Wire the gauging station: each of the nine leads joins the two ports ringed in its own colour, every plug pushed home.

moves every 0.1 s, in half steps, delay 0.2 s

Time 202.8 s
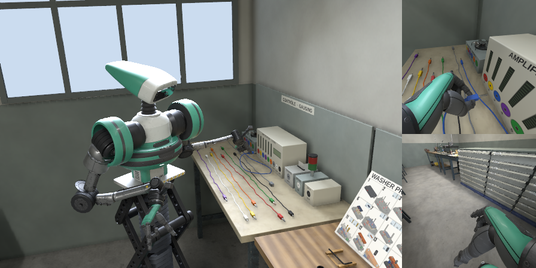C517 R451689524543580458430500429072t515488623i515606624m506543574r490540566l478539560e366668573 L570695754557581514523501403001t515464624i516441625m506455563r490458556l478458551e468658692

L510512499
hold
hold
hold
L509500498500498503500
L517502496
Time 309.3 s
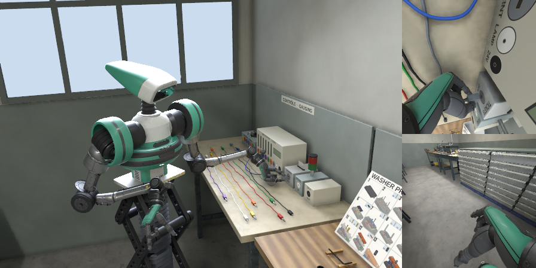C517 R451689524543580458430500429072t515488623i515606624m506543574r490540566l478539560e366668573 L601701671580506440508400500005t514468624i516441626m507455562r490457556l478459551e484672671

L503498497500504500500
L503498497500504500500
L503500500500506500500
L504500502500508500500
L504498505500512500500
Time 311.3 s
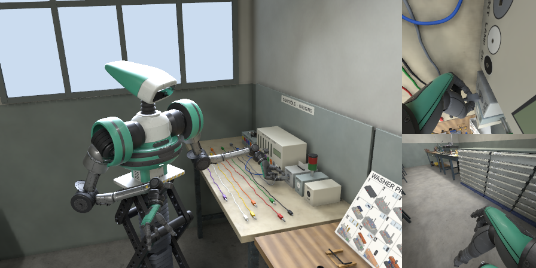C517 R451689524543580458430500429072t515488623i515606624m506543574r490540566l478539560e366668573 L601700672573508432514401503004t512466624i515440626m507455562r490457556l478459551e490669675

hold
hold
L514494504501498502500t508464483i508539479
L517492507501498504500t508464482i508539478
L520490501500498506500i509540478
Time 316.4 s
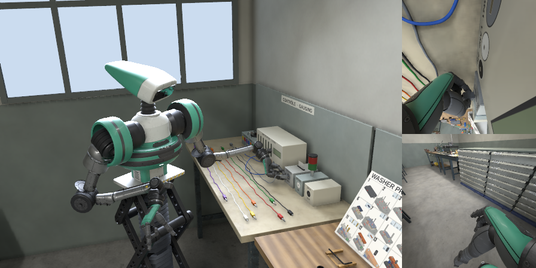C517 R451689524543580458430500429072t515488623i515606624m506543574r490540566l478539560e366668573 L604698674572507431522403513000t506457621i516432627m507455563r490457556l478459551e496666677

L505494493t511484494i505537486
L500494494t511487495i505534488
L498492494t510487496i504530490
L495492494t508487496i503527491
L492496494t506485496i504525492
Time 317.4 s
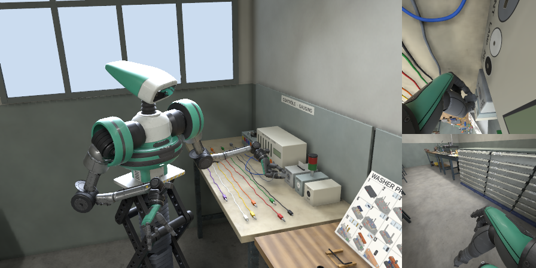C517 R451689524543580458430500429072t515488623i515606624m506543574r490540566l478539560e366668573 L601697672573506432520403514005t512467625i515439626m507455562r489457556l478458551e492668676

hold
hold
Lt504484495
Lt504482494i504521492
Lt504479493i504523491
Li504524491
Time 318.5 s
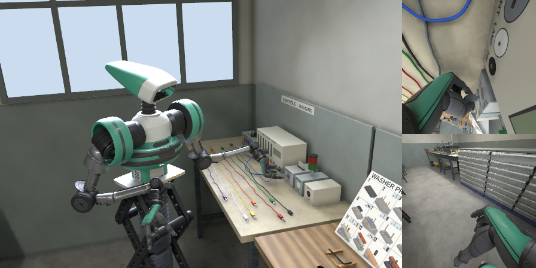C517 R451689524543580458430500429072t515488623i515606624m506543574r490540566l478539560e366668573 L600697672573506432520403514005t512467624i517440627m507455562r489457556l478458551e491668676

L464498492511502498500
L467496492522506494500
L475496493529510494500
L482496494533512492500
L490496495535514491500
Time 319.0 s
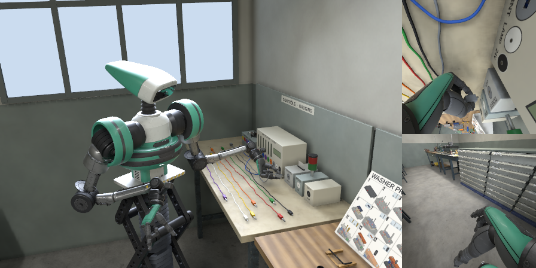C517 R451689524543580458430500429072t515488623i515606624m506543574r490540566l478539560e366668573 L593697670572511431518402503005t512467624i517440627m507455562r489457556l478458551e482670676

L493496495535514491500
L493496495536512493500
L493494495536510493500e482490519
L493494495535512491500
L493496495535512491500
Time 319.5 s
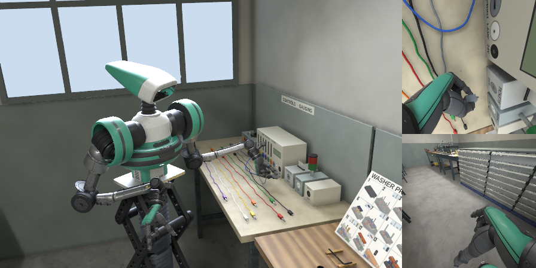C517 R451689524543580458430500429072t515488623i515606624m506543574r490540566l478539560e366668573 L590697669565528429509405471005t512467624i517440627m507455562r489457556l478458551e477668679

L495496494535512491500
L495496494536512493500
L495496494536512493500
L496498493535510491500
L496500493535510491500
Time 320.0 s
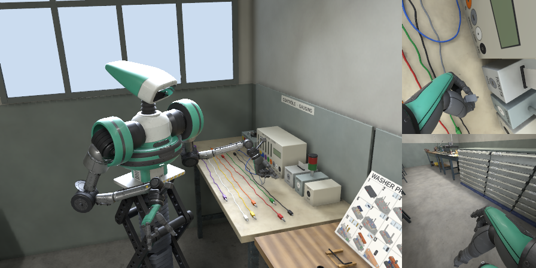C517 R451690524543580458430500429072t515488623i515606624m506543574r490540566l478539560e366668573 L588696668560545434498419442005t512467624i517440627m507455562r489457556l478458551e474666683

L496502493533512492500
L498502494534512494500e493490517
L498504494536512493500
L498504494535512491500
L499506496535512491500
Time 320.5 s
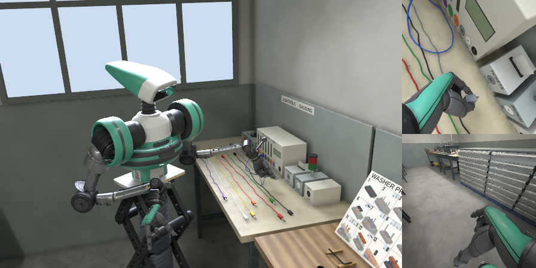C517 R451690524543580458430500429072t515488623i515606624m506543574r490540566l478539560e366668573 L587697667557560444485441421005t512467624i517440627m507455562r489457556l478458551e472664686

L499506496535512491500
L498506494536512493500
L498506494536510493500e498494507
L499508496535510491500
L500512497535512491500
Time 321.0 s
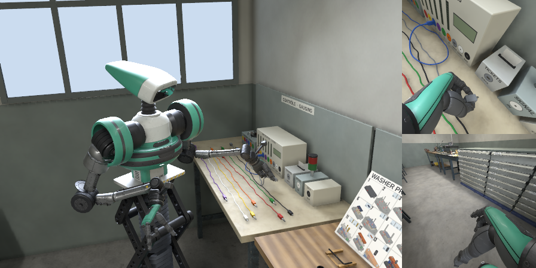C517 R451689524543580458430500429072t515488623i515606624m506543574r490540566l478539560e366668573 L587699666557571459472470409005t512467625i517440627m507455562r489457556l478458551e471663687

L497518497533512492500
L497526497529510494500
L497536497520506496500
L500536497e500504494
L500528500
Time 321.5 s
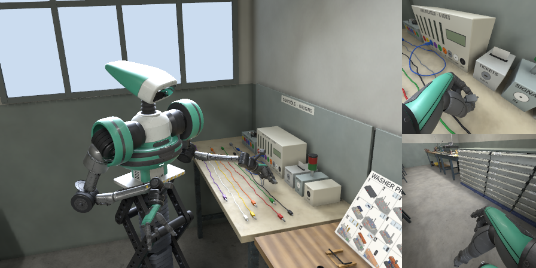C517 R451690524543580458430500429072t515488623i515606624m506543574r490540566l478539560e366668573 L586704665559577475462499408005t512467625i517440627m507455562r489457556l478458551e470663686

L501514502
hold
L500504500500500500500
hold
hold
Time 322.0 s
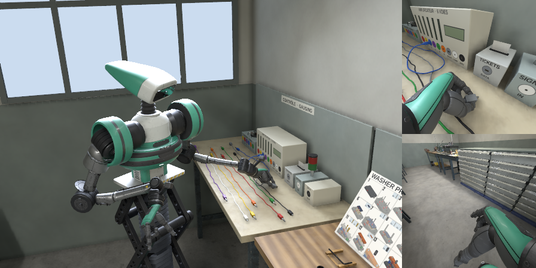C517 R451689524543580458430500429072t515488623i515606624m506543574r490540566l478539560e366668573 L586708665559577476461501408005t513467625i517440627m507455562r489457556l478458551e470663686

hold
Lt503485495i501516493m500501503r500501502l501501502
Lt503497498i500503497m500502507r500501503
Lt502506500i498493499m500501506r500502508l501503507
Lt502507500i499492499m500500504r500501505l500501504
Lt501506500i499492499m500500502l500501502
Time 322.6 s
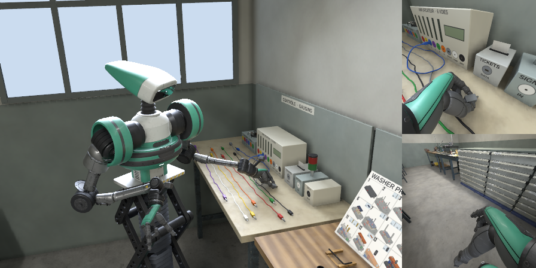C517 R451690524543580458430500429072t515488623i515606624m506543574r490540566l478539560e366668573 L586709665559577476461501408006t514469624i516439626m507457567r490458558l478459553e470663686

Lt500503500i499497500m499500502r500500503l500500502
Lm499500502r500500504
Lm500500502r500500504
Lt500499500m500500502r501501504l501500501
Lm500500502
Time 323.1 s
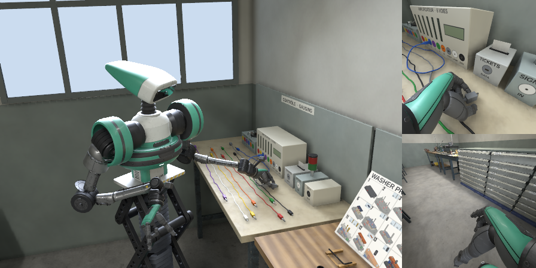C517 R451689524543580458430500429072t515488623i515606624m506543574r490540566l478539560e366668573 L586709665559577476461501408016t515475624i515431626m506457571r490459565l478461558e470663686

Li500501500m500500502
Ll500500501
Lt500498500i500503500r499499499
L498500501500494500500t500496500i501506500r499499498
L497500505500486500500t500496500
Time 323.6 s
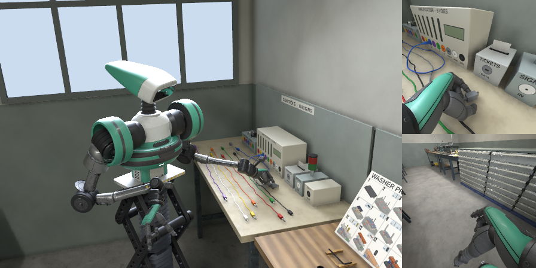C517 R451689524543580458430500429072t515488623i515606624m506543574r490540566l478539560e366668573 L586709665559577476461501408015t515474624i515431626m506457574r491460568l479461559e470663686

L497502505500482500500t500496500i501506500
L495502504500482500500t499496500i500506500
L497500503i500506500
L498500501500496500500t500497499i500505498
Lt501488497i502512496m500500498r500500498l500500498
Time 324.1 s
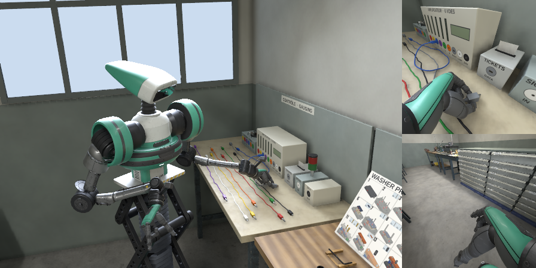C517 R451690524543580458430500429072t515488623i515606624m506543574r490540566l478539560e366668573 L586709666562577483473501404007t515470625i516439626m506457574r490460567l479461560e470666681

Lt502481494i503519493m500500497r500500497
Lt502479493i503520492m500500497r500500497l501500497
Lm500500497r500500497
Lm500500497r500500497l501499498
Lm500500497r500500497l501499498
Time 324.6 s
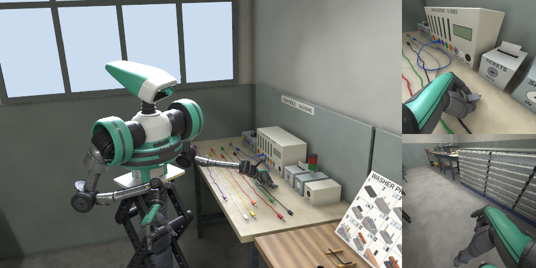C517 R451689524543580458430500429072t515488623i515606624m506543574r490540566l478539560e366668573 L586709667562577484473501404005t515469624i516442625m507456571r490460564l479461557e470666681

Li503519493l500500498
Lt502484495i503514495m500500499r500500499l501500500
Lt501494498i501503498m500500502r500500502l501501502
Lt500502500i499495500m500499504r500500504l500501504
Lt500503500i499494500r500500504l500501504
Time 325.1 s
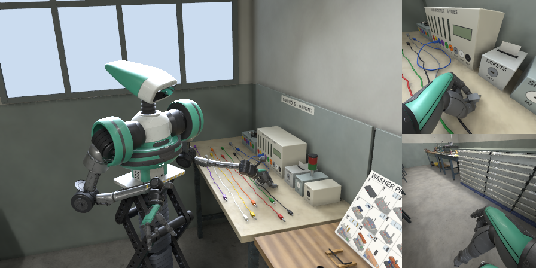C517 R451689524543580458430500429072t515488623i515606624m506543574r490540566l478539560e366668573 L586709667562577484473501404005t515469624i516441626m507456568r490460561l479460555e470666681

Lt500503500i499494500m500500502l500500502
Li500497500m499500502r500500503l500500501
Li500499500l500500501
hold
L496500501m500501501
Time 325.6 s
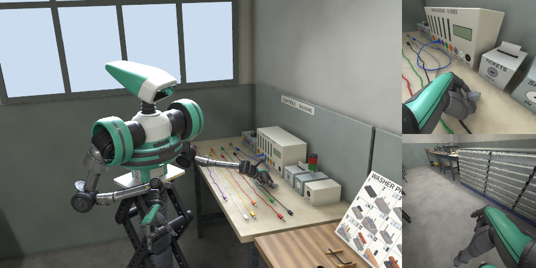C517 R451689524543580458430500429072t515488623i515606624m506543574r490540566l478539560e366668573 L586709667562577484473501404012t515472624i515434625m506456573r490460566l479461559e470666681

L494498502
L494498502i500501500
Lr500499500
hold
hold
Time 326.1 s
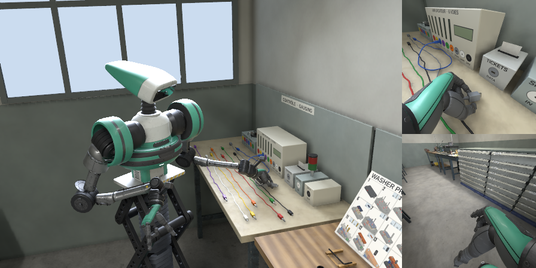C517 R451689524543580458430500429072t515488623i515606624m506543574r490540566l478539560e366668573 L585709667562577484473501404011t515472624i515435626m506457574r490460567l479461560e469666681

Lt500496500i500505500
Lr500500499
Lt500496500i500506500
Lt500498500i500504499
Lt501490498i502511497m500500499r500500498l500500498
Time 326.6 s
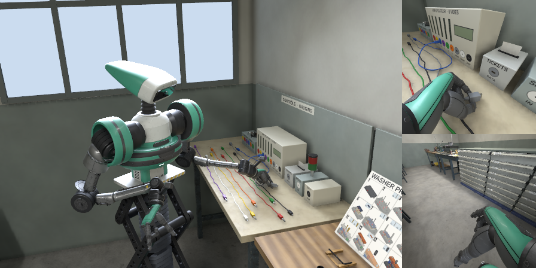C517 R451689524543580458430500429072t515488623i515606624m506543574r490540566l478539560e366668573 L585709667562577484473501404008t515470624i515438626m506457574r490459566l479461560e469666681

Lt502482495i503518494m500500497r500500497
Lt502480493i503520492l501500497
Lt502480493i503519493m500500497r500500497
Lm500500497r500500497l501499497
Lm500500497
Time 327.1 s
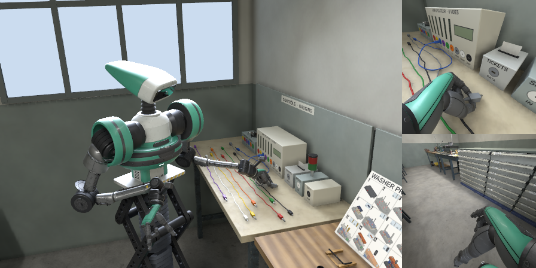C517 R451689524543580458430500429072t515488623i515606624m506543574r490540566l478539560e366668573 L585709667562577484473501404005t514469624i516441625m506456571r490459563l479461557e469666681

Lm500500497r500500497l500500498
L500494500m500500497l500500498
L500478500m500500497r500499497l500500498
L497462500497498500500e499494511
L496450498486496499500m500500497r499499498l500499498
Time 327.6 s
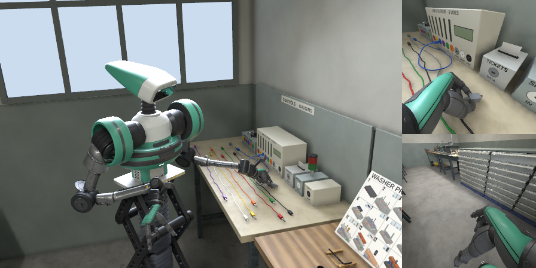C517 R451689524543580458430500429072t515488623i515606624m506543574r490540566l478539560e366668573 L585707667562577484473501404005t514469624i516441625m506456566r491459559l479460553e469666681

L494454500476492500500
L494466502467490499500
L495476504465488499500m500499499r500499499l500499499e491498502
L497482503463488497500e496488520
L500486503463488497500e496490517
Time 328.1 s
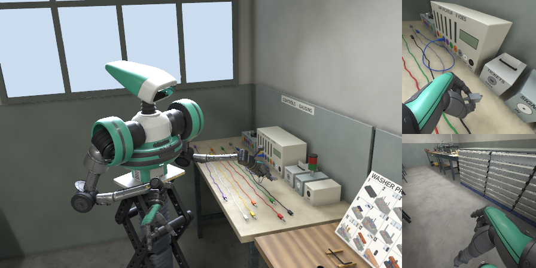C517 R451690524543580458430500429072t515488623i515606624m506543574r490540566l478539560e366668573 L583697667564572472480480404005t513469624i516441626m506456563r490458556l478459551e467665682

L500490503462488499500e493498501
L500490503462488499500e492498499
L498488501463488497500e493488514
L500488503463488497500e493490514
L500490503462488499500e493496504
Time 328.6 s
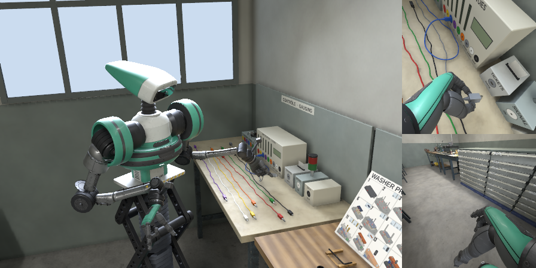C517 R451689524543580458430500429072t515488623i515606624m506543574r490540566l478539560e366668573 L583694667569559457490449414005t513469624i516441626m506455563r490458556l478458551e466663685

L500492503463488500500e494492511
L501490502465488499500e495488515
L503490503463488497500e493496504
L503490503462488499500e492506491
L503492503462488499500e493510485
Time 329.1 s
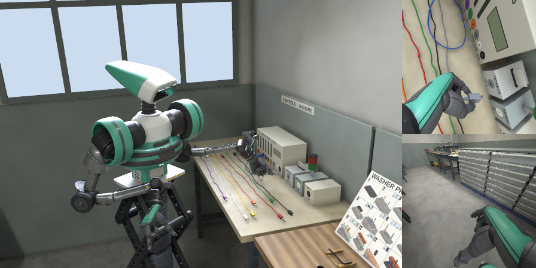C517 R451689524543580458430500429072t515488623i515606624m506543574r490540566l478539560e366668573 L584691667574544449497426432005t513469624i516441626m506455563r490458556l478458551e464662687

L505494503463488497500e497510484
L507496502463488497500
L510500502462488499500
L511506504462488499500
L513510502463488497500
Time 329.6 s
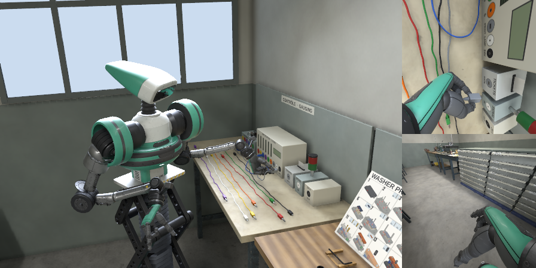C517 R451689524543580458430500429072t515488623i515606624m506543574r490540566l478539560e366668573 L586689668581523446503407464005t513469624i516441626m506455563r490458556l478458551e463665683

L513512502463488497500
L517518501462488499500
L522528504467490499500
L532540507482494500500
L536544508
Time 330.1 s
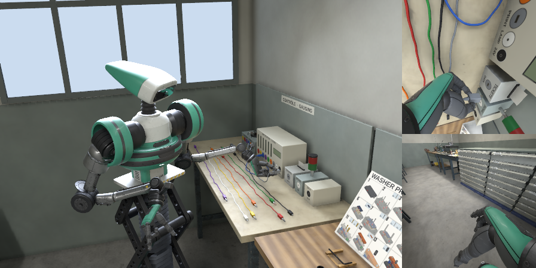C517 R451689524543580458430500429072t515488623i515606624m506543574r490540566l478539560e366668573 L590692669587505451503400497005t513469624i516441626m506455563r490458556l478458551e466668677

L529536506
L518522506500498500500
L507510502
hold
hold
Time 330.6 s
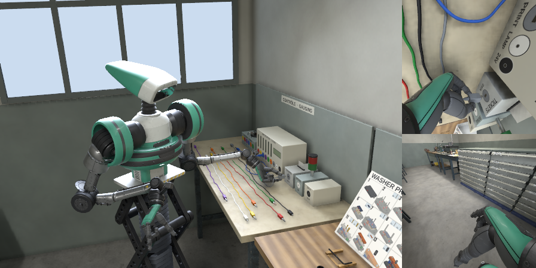C517 R451689524543580458430500429072t515488623i515606624m506543574r490540566l478539560e366668573 L597700670588503452503400500005t513469624i516441626m506455563r490458556l478458551e472670675

hold
L507498499508492506500
L511494498513484509500
L514492498511486506500
L510498499505492503500
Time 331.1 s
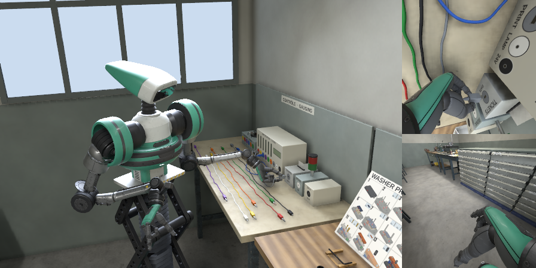C517 R451689524543580458430500429072t515488623i515606624m506543574r490540566l478539560e366668573 L598700670590508457507400495005t513469624i516441626m506455563r490458556l478458551e473670675

L507500499501496502500
L504502502
L503502500
L502502499
L500502497
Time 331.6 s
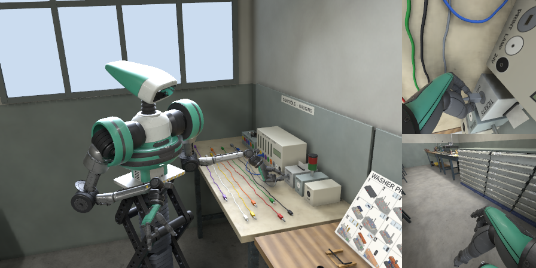C517 R451689524543580458430500429072t515488623i515606624m506543574r490540566l478539560e366668573 L600700671591511461509401493005t513469624i516441626m506455563r490458556l478458551e474671674

L502504499
L502502499
L502500499500502500500
L500498497500504500500
L500498497500506500500
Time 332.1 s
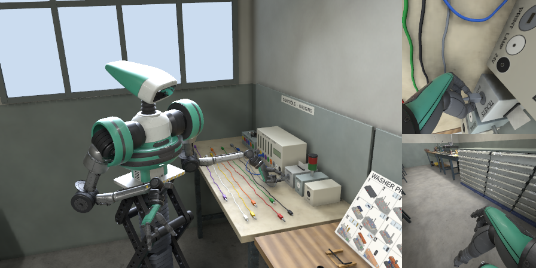C517 R451689524543580458430500429072t515488623i515606624m506543574r490540566l478539560e366668573 L600700670591510460508401493005t513469624i516441626m506455563r490458556l478458551e475671674

L503498500500506500500
L503498503500508500500e509492519
L504498505498510501500
L504498507498512501500
hold
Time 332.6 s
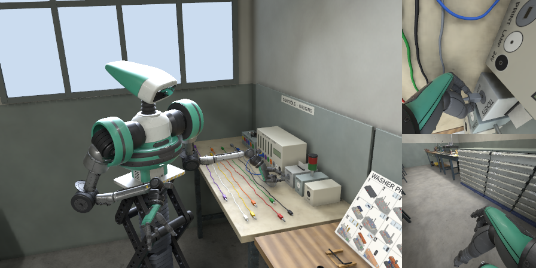C517 R451690524543580458430500429072t515488623i515606624m506543574r490540566l478539560e366668573 L600700670588511454509401493005t513469624i516441626m506455563r490458556l478458551e476669677

hold
hold
L503496500t505475491i505524489r500499500
L503494503t505474491i505525489
L505494503498500501500t505474490
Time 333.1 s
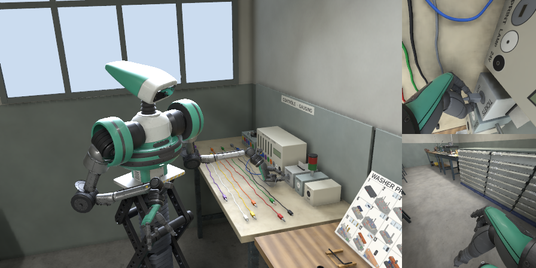C517 R451689524543580458430500429072t515488623i515606624m506543574r490540566l478539560e366668573 L600700671587511451509401493005t513468624i516441626m506455563r490457556l478458551e477668679

L507494502497500503500i505526489
hold
L506496500500498500500
hold
hold
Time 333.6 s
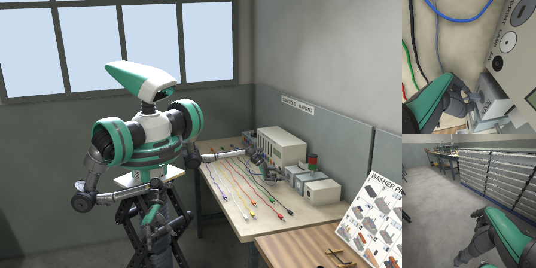C517 R451689524543580458430500429072t515488623i515606624m506543574r490540566l478539560e366668573 L600700671586512451511401494005t512468624i516441626m506455563r490457556l478458551e478668679

L510496502497500503500t506470487i506531485
L513494502494498505500t506466485i507534482
L511494504t507465484i507535481
L510494502
hold
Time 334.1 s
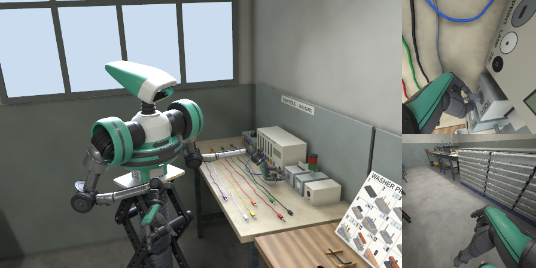C517 R451689524543580458430500429072t515488623i515606624m506543574r490540566l478539560e366668573 L601700671586514452514401497004t511467624i516441626m506455563r490457556l478458551e479668680

hold
L515492503497498503500t508462482i508538479
L518490503494498505500t508462481i508538478
L518492503495498504500t509462481i508539478
L515494503t509462481
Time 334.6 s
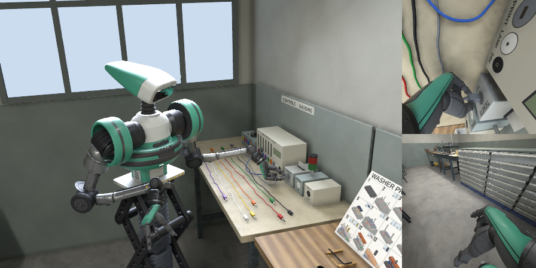C517 R451689524543580458430500429072t515488623i515606624m506543574r490540566l478539560e366668573 L601699672586516452517401499003t511466624i516440626m506455563r490457556l478458551e481668680

hold
hold
L518492500495498497500
L521492500490498498500
L520494504492498499500
L519496507496498501500
